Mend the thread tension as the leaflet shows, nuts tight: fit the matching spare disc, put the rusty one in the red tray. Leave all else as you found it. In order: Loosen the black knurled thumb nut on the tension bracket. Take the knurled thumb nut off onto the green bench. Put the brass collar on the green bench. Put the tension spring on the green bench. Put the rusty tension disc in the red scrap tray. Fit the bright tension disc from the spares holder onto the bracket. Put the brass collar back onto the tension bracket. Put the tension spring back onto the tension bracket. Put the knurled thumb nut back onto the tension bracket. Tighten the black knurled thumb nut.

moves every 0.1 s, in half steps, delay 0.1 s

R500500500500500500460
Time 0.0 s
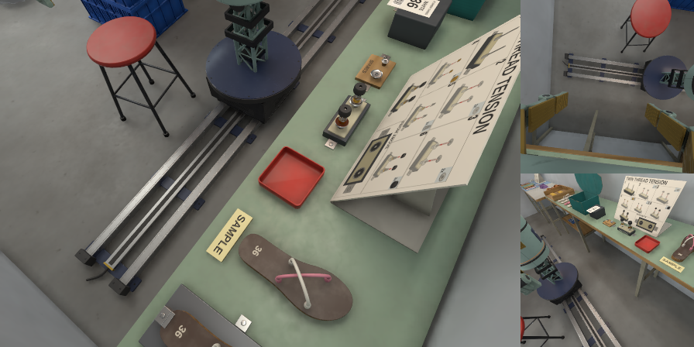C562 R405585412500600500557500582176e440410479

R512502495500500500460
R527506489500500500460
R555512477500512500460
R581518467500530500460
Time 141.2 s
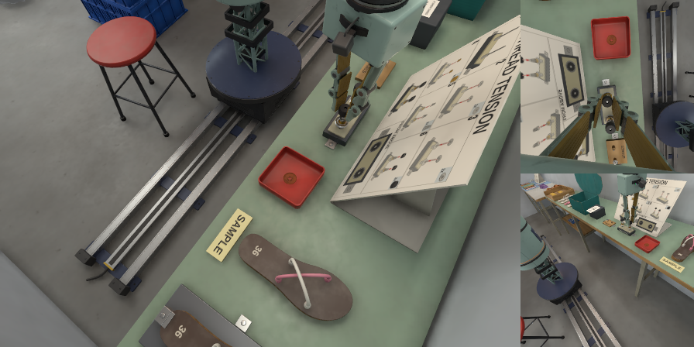C562 R537627357500600500435500576026e516452429

R500500500500568500500
R499500501500582500500
R499500501500584500500
R499500501500582500500
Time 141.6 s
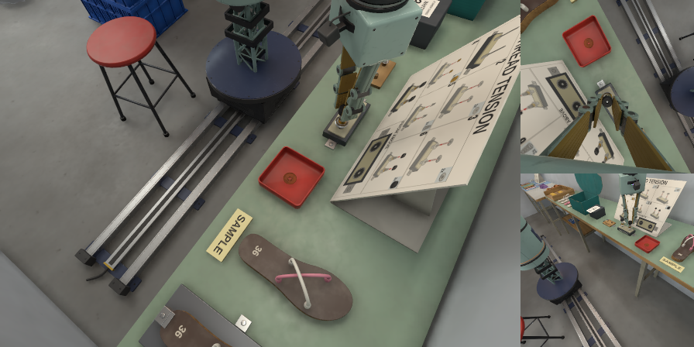C562 R537628357500600500487500599026e516452429

R499500501500582500500
R499500501500584500500
R499500501500584500500
R499500501500582500500
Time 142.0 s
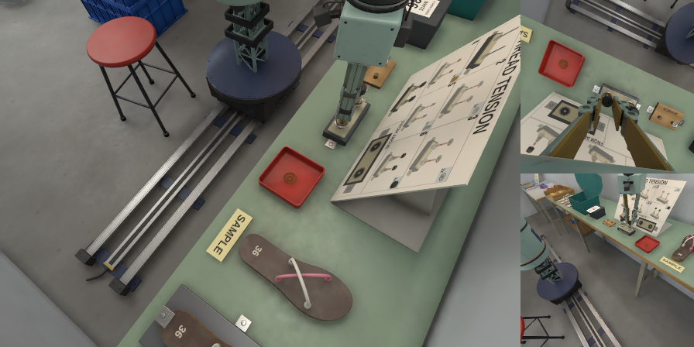C562 R537628357500600500547500588026e516452429

R499500501500582500500
R499500501500584500500
R499500501500584500500
R499500501500582500500
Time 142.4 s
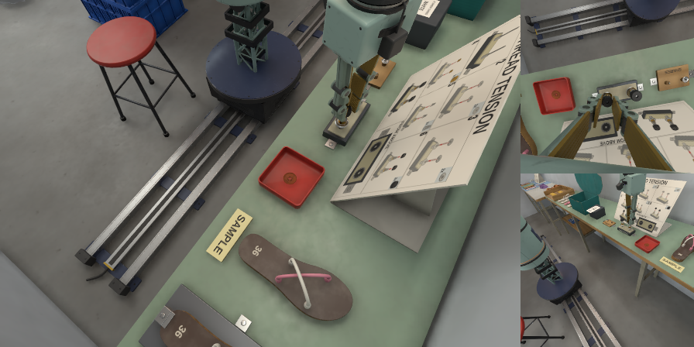C562 R537628357500600500586500552026e516452429

R499500501500582500500
R500500503500584500500
R500500503500584500500
R500500503500582500500
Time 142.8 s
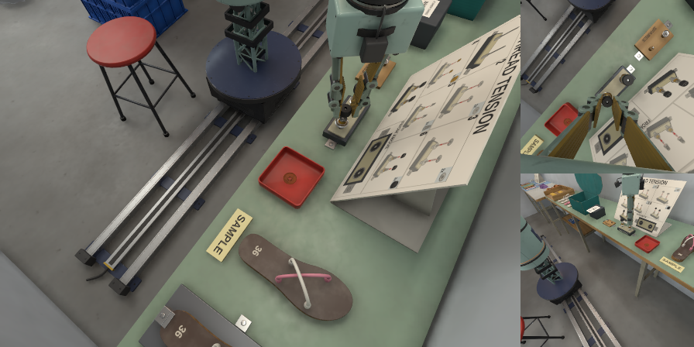C562 R537628357500600500600500492026e516452429

R499500501500582500500
R500500503500584500500
R500500503500584500500
R501500501500582500500
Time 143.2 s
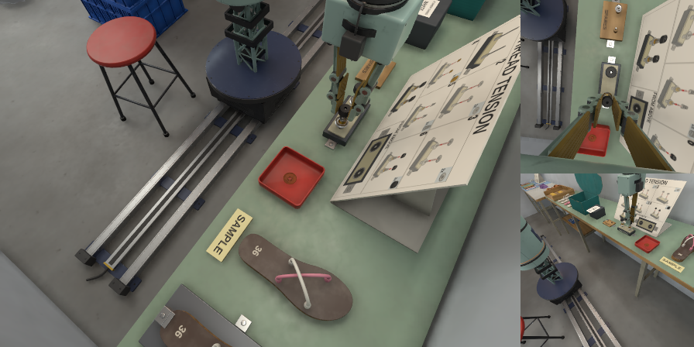C562 R537628357500600499577500436026e516452429

R501500501501582499500
R501500501501582499500
R500500500500584500500
R500500500500584500500
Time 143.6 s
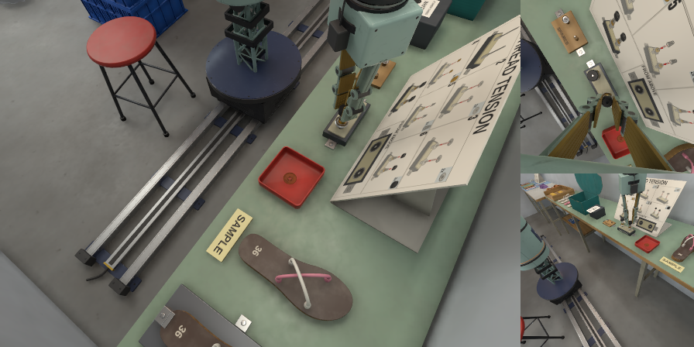C562 R537628357500600500518500402026e516452429

R501500501500582500500
R501500501500582497500
R501500501499584499500
R500500500499584499500
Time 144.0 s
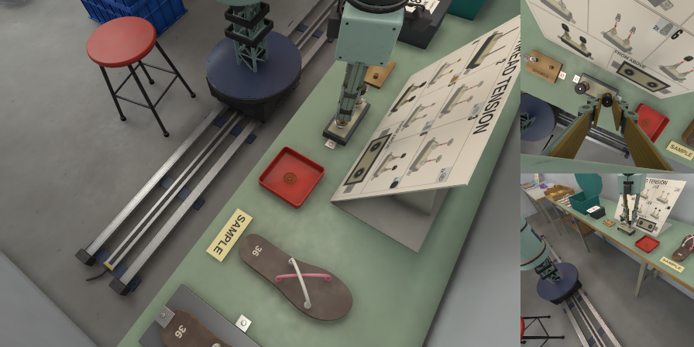C562 R537628357500600500465500406026e516452429

R500500500500584500500
R500500500500582500500
R500500500500572500511
R500500500500542500500
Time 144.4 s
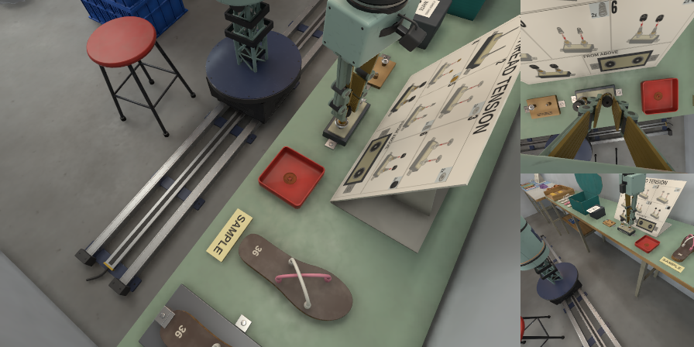C562 R537628357500600500414500449028e516452429

R500500500500514500500
hold
hold
hold
R500500500500464500500
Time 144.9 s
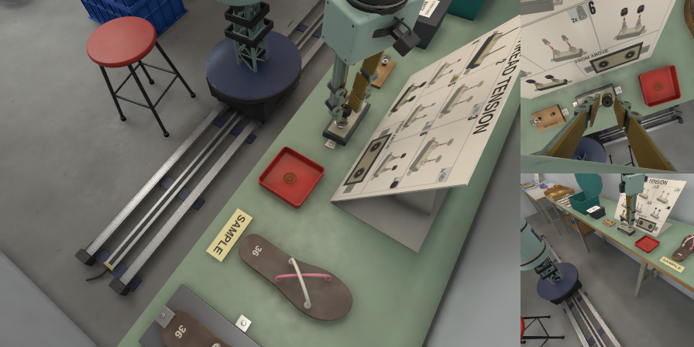C562 R537628357500600500411500454037e516452429

R500500500500430500500
R500500500500416500500
R500500500500414500500
R500500500500416500500
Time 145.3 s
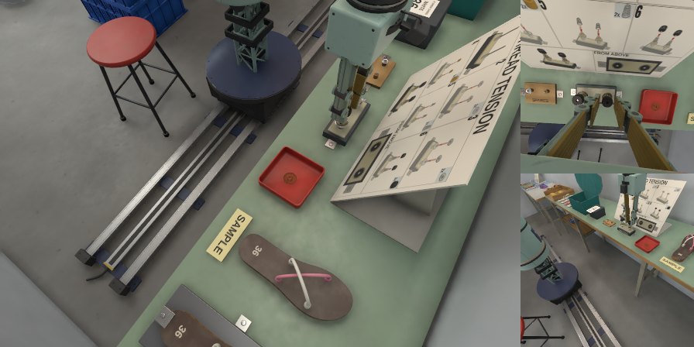C562 R537628357500600500450500414037e516452429

R500500500500416500500
R500500500500416500500
R500500500500414500500
R500500500500416500500
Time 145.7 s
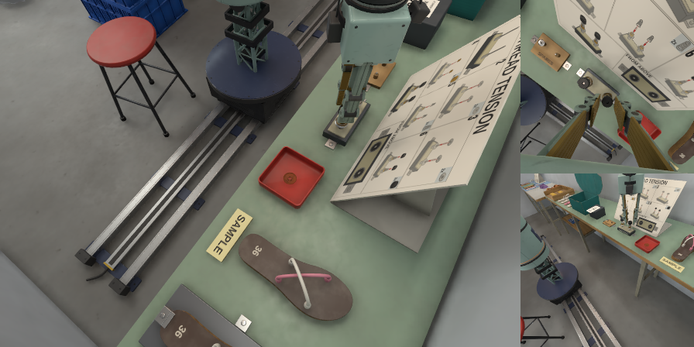C562 R537628357500600500510500401037e516452429

R500500500500416500500
R500500500500416500500
R500500500500416500500
R500500500500416500500
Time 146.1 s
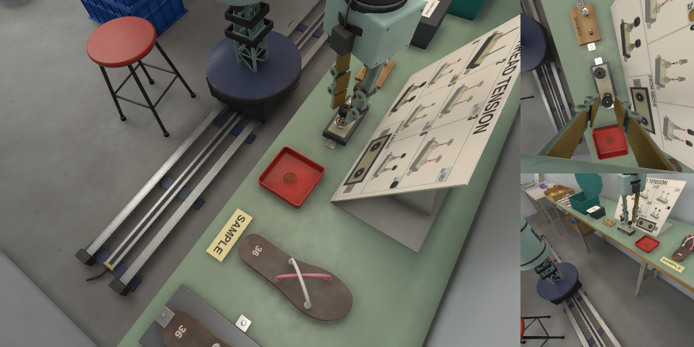C562 R537628357500600500561500421037e516452429

R500500500500416500500
R500500500500416500500
R500500500500416500500
R500500500500414500500
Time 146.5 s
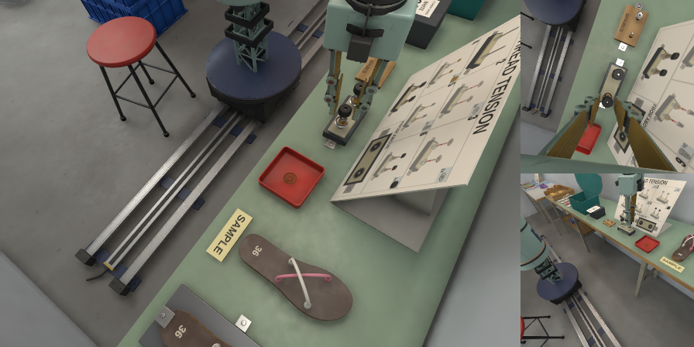C562 R537628357500600500596500471037e515452429

R500500500499416501500
R500500500499416501500
R500500500500416500500
R500500500501416501500
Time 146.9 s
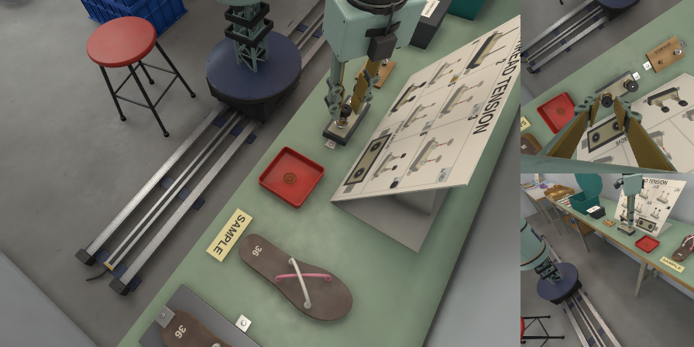C562 R537628357500600500591500541037e516452429

R500500500501416501500
R500500500500416500500
R500500500500416500500
R500500500500416500500
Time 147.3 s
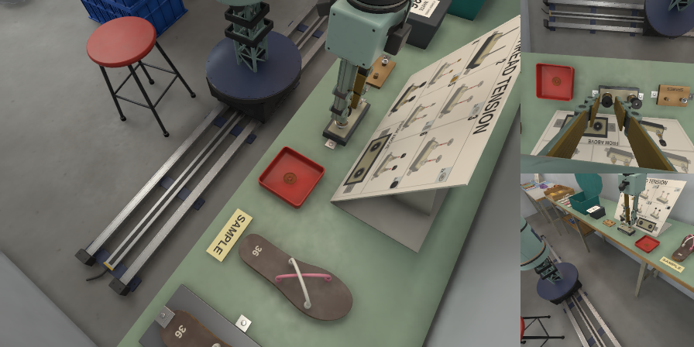C562 R537628357500600500550500587037e516452429

R500500500500416500500
R500500500500416500500
R500500500500416500500
R500500500500416500500
